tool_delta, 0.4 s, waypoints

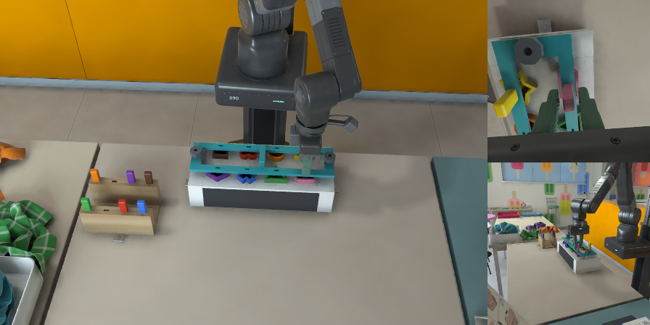R 145 993 895, 0 100 0, -6 0 -100, 23. Base. Camera 1125, 0 74 67, 100 0 0

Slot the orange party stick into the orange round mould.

R470502459500500500504 B500500500
